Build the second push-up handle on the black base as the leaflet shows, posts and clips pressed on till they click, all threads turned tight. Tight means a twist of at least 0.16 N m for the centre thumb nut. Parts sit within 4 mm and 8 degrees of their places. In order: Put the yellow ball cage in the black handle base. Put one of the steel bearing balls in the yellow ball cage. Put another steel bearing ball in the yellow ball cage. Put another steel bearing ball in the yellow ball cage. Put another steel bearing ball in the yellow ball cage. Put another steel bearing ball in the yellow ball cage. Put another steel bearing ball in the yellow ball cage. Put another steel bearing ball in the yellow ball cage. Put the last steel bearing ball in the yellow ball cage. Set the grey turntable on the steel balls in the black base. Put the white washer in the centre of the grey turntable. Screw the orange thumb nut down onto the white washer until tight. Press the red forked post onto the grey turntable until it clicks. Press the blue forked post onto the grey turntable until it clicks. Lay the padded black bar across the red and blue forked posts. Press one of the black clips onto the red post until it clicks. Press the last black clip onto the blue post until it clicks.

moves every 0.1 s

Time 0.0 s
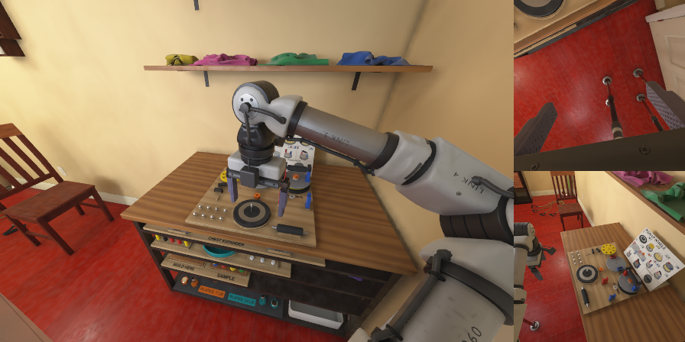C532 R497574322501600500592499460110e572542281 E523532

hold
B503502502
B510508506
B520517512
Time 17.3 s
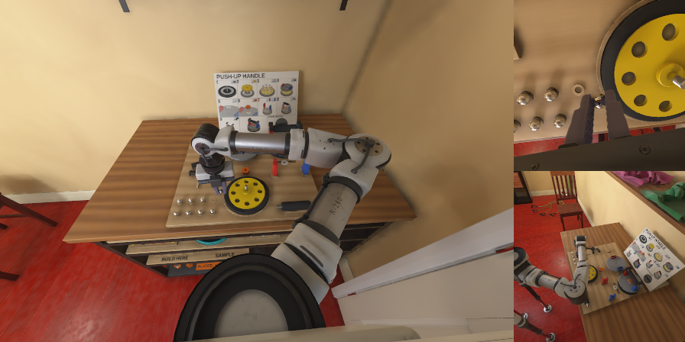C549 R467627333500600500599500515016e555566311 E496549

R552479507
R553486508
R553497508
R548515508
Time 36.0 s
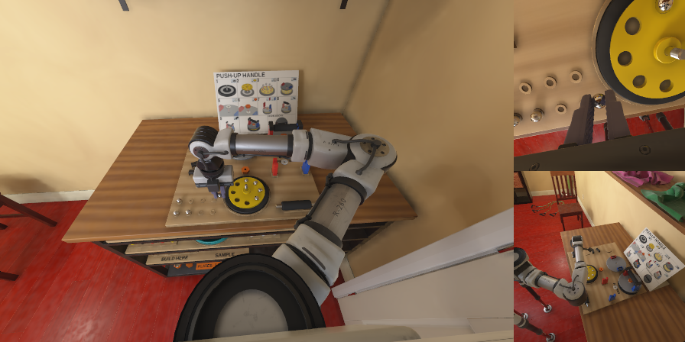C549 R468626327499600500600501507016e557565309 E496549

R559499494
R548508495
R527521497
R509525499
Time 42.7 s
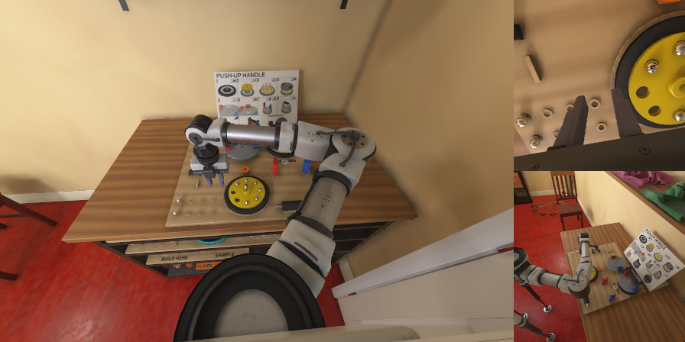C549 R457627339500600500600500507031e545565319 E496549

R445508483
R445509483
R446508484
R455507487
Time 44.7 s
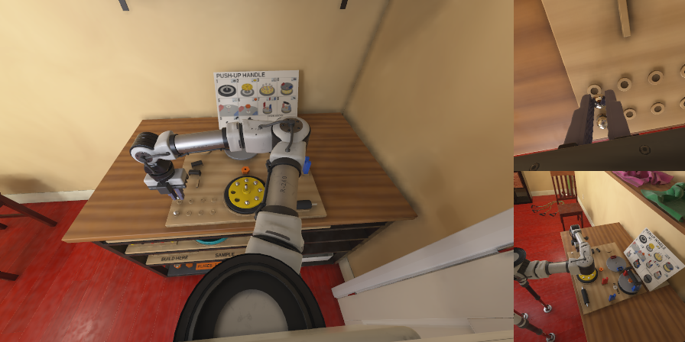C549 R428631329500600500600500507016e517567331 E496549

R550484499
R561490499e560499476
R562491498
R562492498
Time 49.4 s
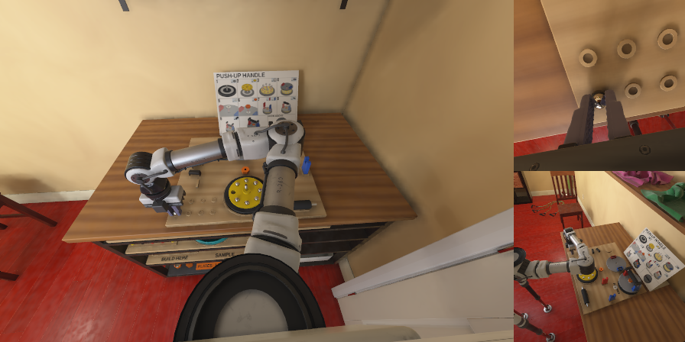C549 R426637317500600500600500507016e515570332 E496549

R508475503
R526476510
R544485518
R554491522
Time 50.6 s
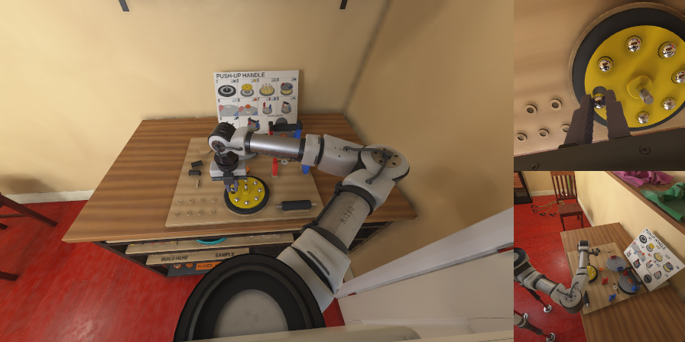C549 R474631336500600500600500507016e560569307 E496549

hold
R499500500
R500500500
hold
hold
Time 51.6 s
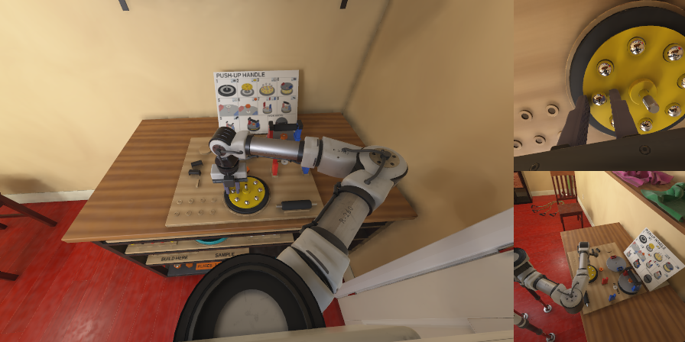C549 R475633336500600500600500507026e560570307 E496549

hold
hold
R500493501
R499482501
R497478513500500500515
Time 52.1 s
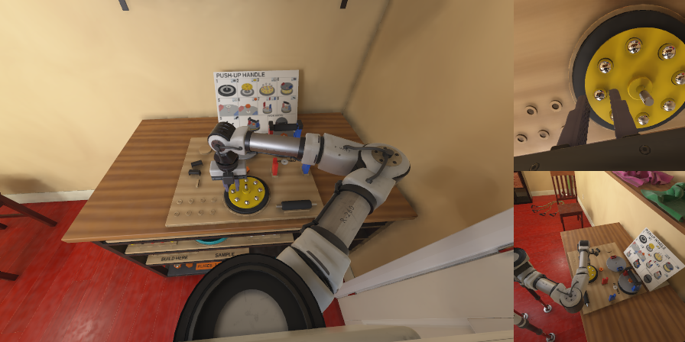C549 R474628337500600500600500507026e560568307 E496549

R494485533
R491494549
R490499555
R491500555
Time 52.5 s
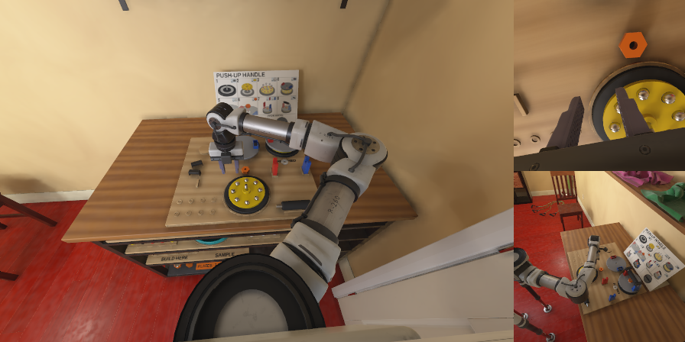C549 R471625357500600499600500507041e552567314 E496549

R491500555
R491501555
R490501555
R490501555
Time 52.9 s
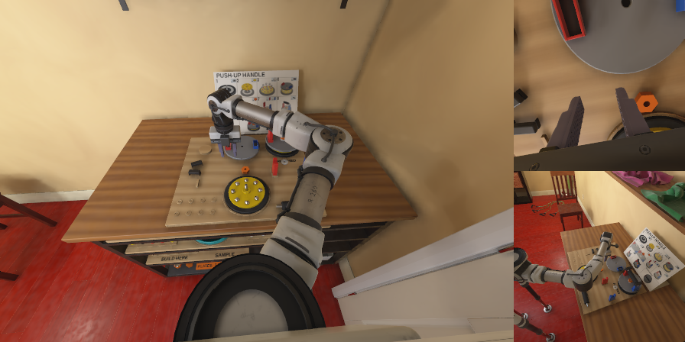C549 R467625380500600499600500507041e539568323 E496549

R490501556
R492501550
R493501540501499500500
R496501526
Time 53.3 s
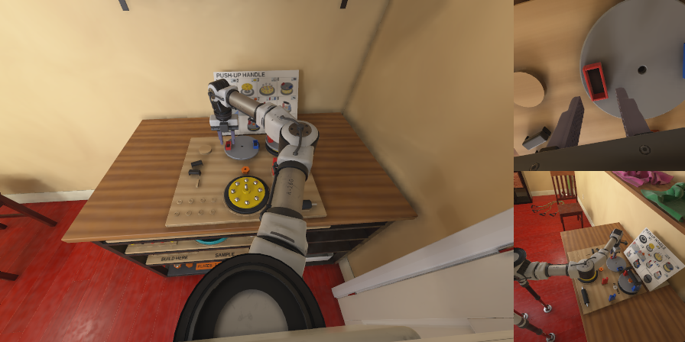C549 R463625400500600499600500507041e522569330 E496549

hold
R500501503
hold
hold
R500508500
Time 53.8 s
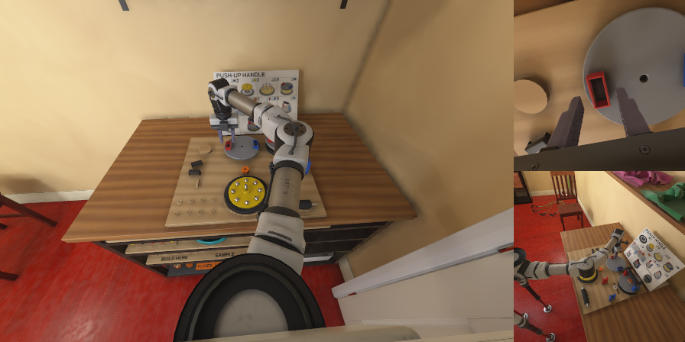C549 R463626401500600500600500508041e519569331 E496549

R500515500
R499518501
R499516501
R500510500
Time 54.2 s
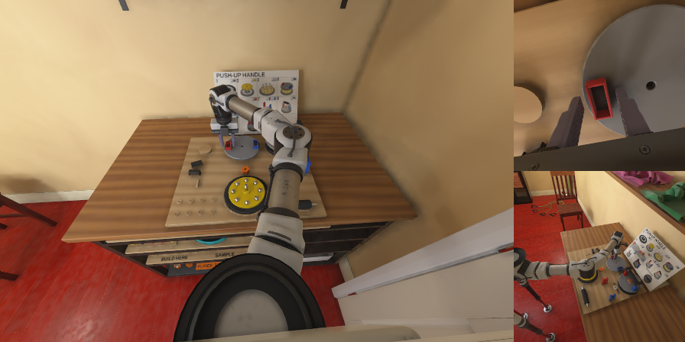C549 R463632401500600500600500508041e519573331 E496549

hold
hold
R500500500500500500460
hold
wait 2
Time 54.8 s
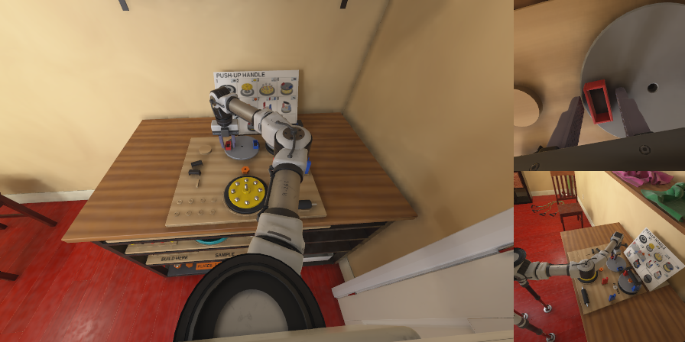C549 R463633401500600500600500508037e519573331 E496549

hold
hold
R500498500
R500489497
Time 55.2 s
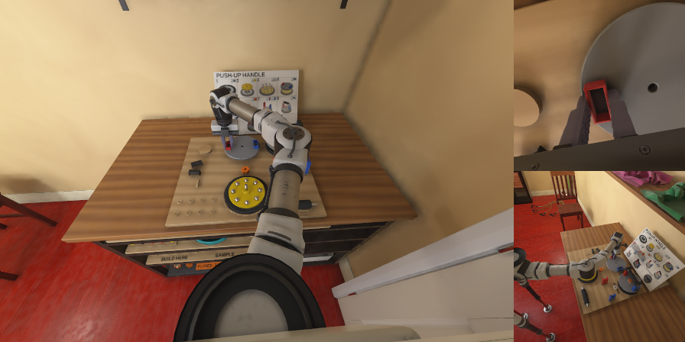C549 R463633401500600500600500508023e520573331 E496549

R501478490
R503475474
R506479457
R507484448
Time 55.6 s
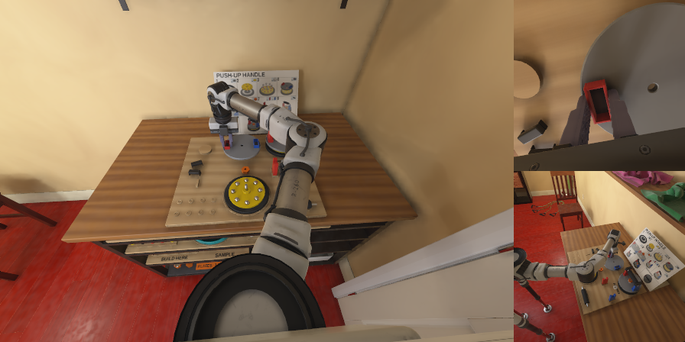C549 R464625391500600500600500507023e529568328 E496549

R507486446
R506487446
R506489446
R507491445e528497482
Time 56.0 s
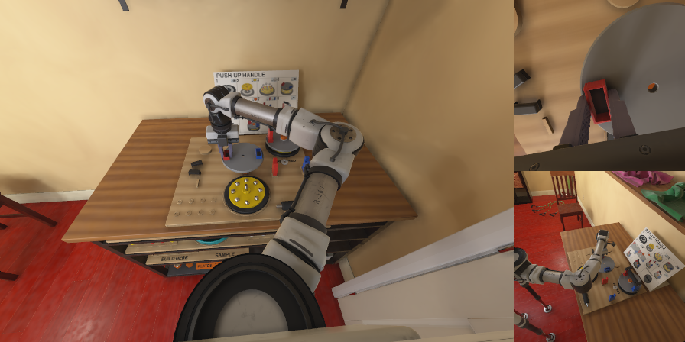C549 R467620368500600500600500507023e543564320 E496549

R507493445e526499482
R506496444e525497481
R506498446
R505500455
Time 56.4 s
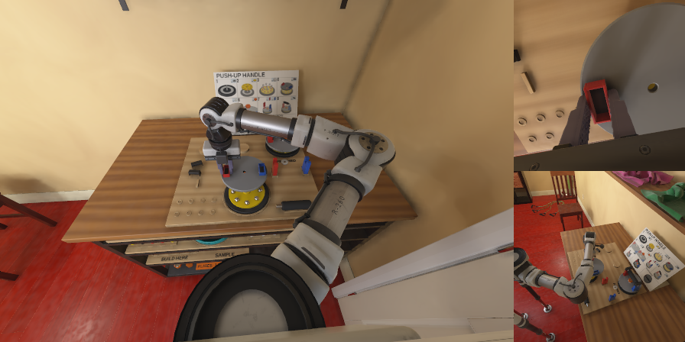C549 R470618345500600501600500507023e554563312 E496549

R504501467
R502501482
R501500493
hold
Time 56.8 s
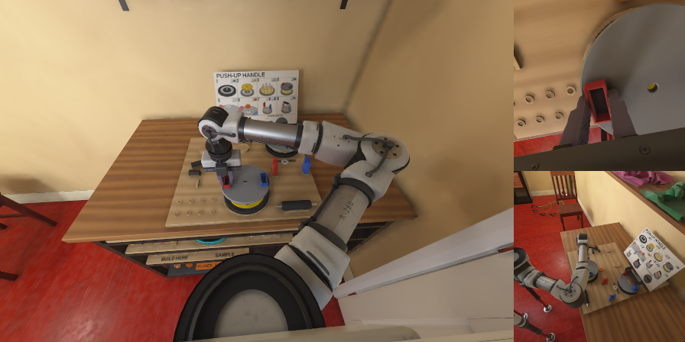C549 R471619336500600500600500508023e557563309 E496549

hold
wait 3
R500500501
R500502501500500499500
R500504500
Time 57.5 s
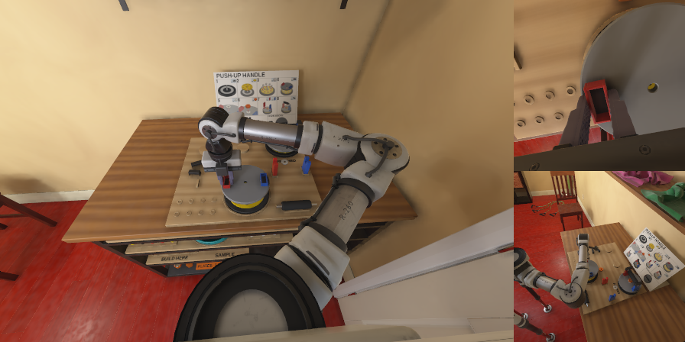C549 R471619336500600500600500508023e557563309 E496549

R500504500
R500505500
R500505500
R500505500
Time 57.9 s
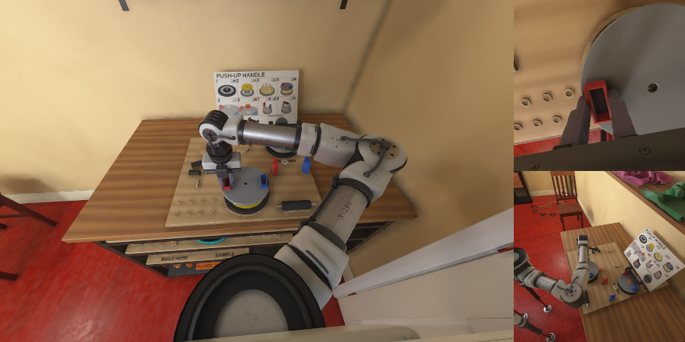C549 R471621336500600500600500507023e557564309 E496549

R500505500
R500505500
R500505500
R500505500
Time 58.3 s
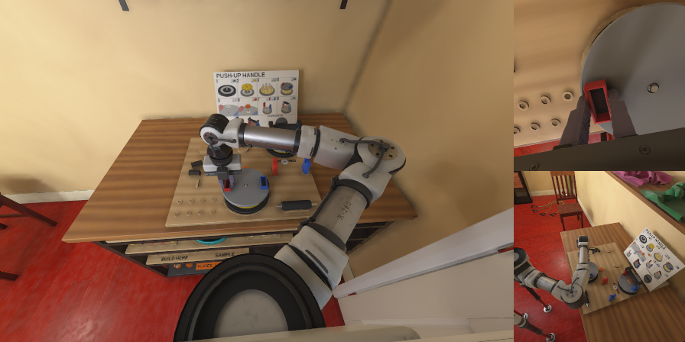C549 R471624336500600500600500507023e557565309 E496549

R500505500
R500505500
R500499500
hold
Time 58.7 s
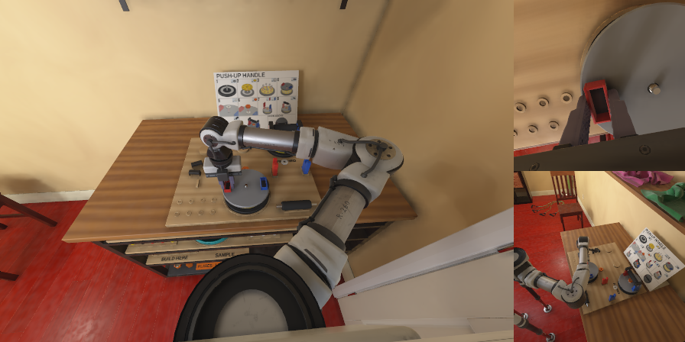C549 R471625336501600500600499508023e557566310 E496549

hold
hold
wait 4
R501500499
R501501499
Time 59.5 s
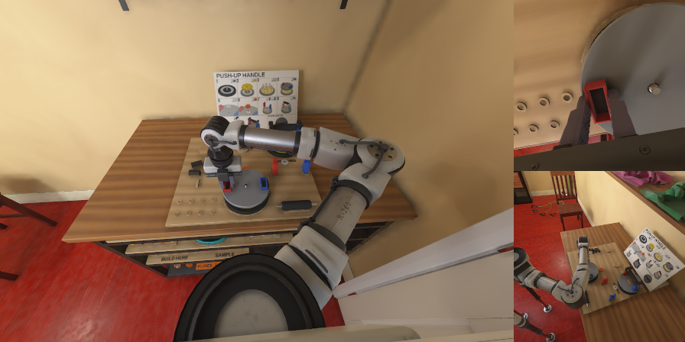C549 R471625336500600500600500508023e557566309 E496549

hold
R500501500
R500502501
R500504501
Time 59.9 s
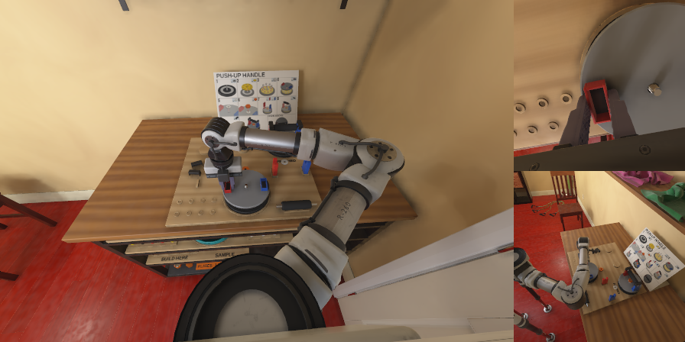C549 R471626336500600500600500508023e557566309 E496549

R500504500
R500503499
R500503500
R500502500
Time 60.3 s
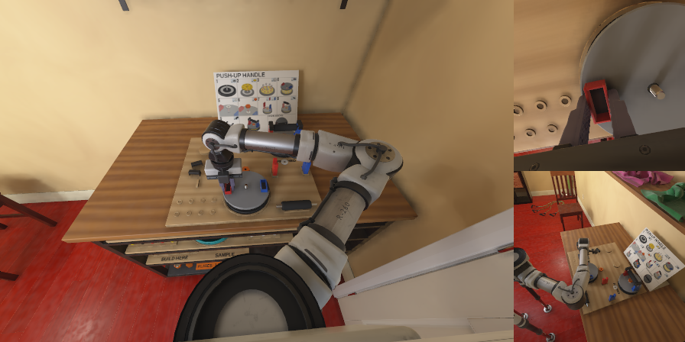C549 R471628336500600500600500507023e557567309 E496549

hold
hold
R500501500500500500511
hold
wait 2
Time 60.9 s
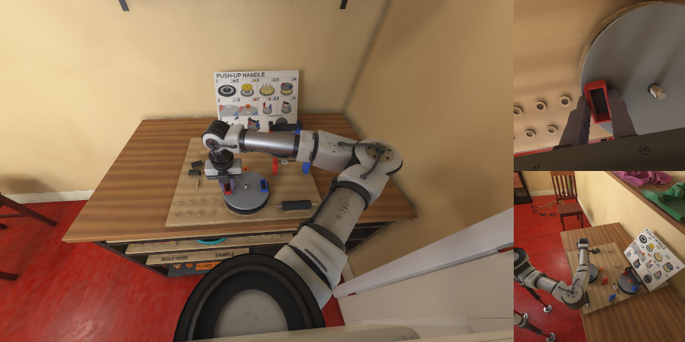C549 R471628336500600500600500508025e557567310 E496549

hold
hold
R500499500
R501490500
R502478501500500500510
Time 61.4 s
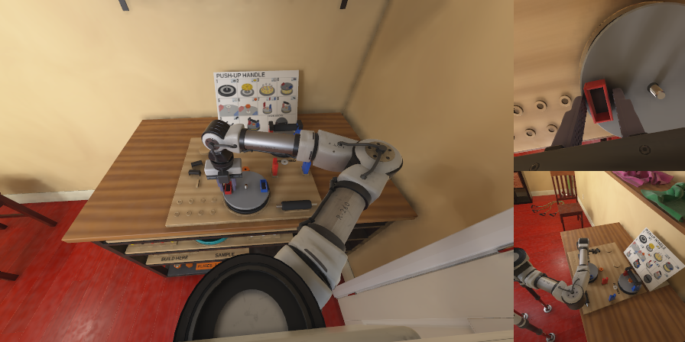C549 R471627336500600500600500508034e557567309 E496549

R514476511
R530482524
R542489533
R545491536
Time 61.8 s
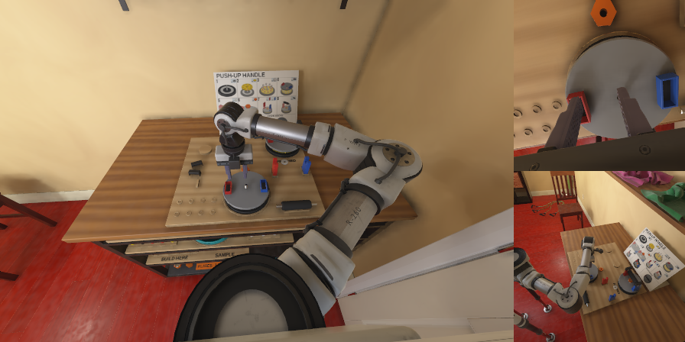C549 R482619345500600500600500508044e562564304 E496549

R545492536
R545493536
R546495535
R546497535
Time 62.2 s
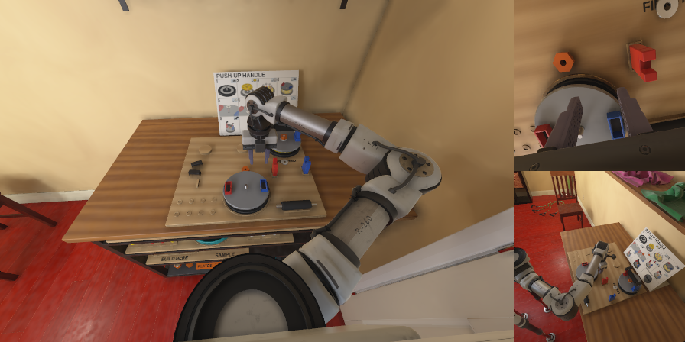C549 R501616360500600499600500508044e566565299 E496549

R545502536
R544510535
R542518534
R541523533501500500500
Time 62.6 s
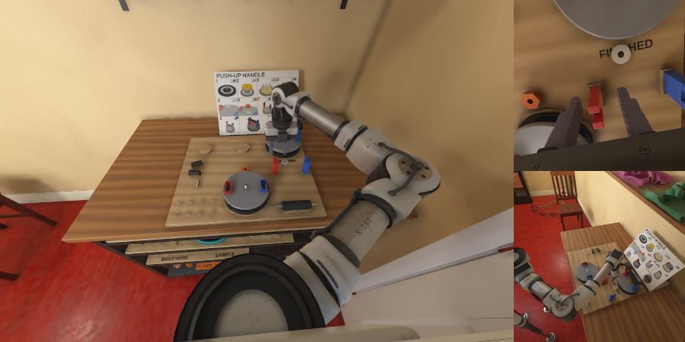C549 R519619375500600499600500508044e567567299 E496549

R530527524
R515529513
R504522505
hold
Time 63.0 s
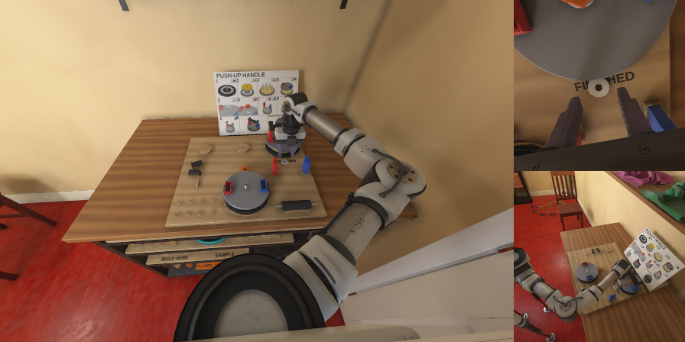C549 R528630382499600500600501508044e566573300 E496549

hold
hold
R499509500
R499518499
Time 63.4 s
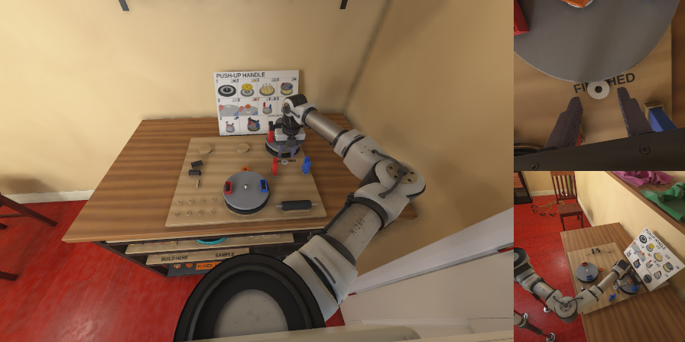C549 R528631382500600500600500508044e566574300 E496549

R499522499
R499520499
R499512500
hold
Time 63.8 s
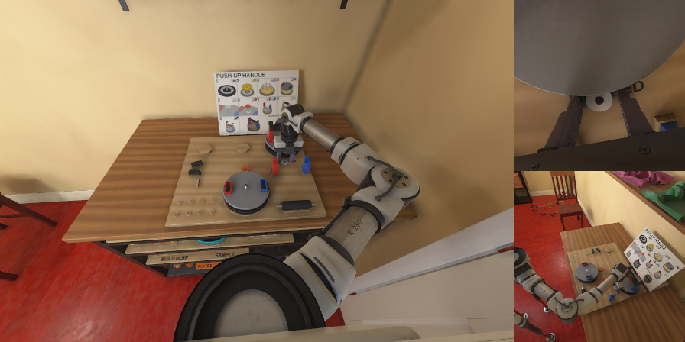C549 R527639381500600500600500508044e566577300 E496549

hold
R500500500500500500460
R500500500500500500460
R500500500500500500460
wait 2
R500500500500500500466
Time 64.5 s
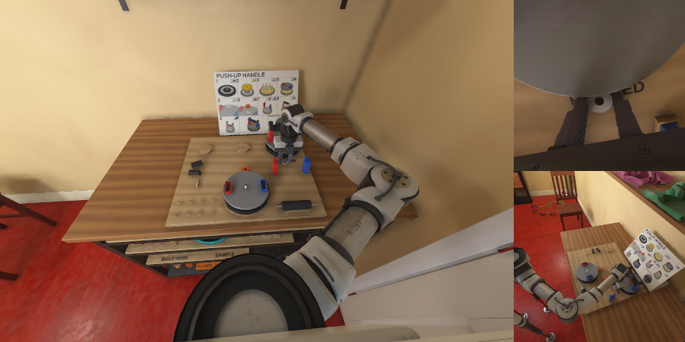C549 R527639382500600500600500508029e566577300 E496549

hold
hold
R500493499
R500480499
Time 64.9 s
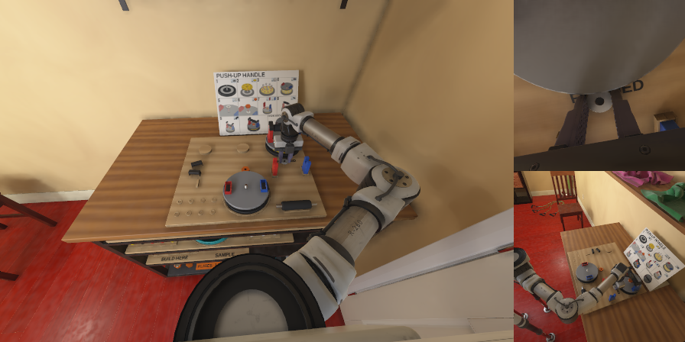C549 R527637381500600500600500508029e566577300 E496549

R496466496
R489455489
R480456479
R472464469
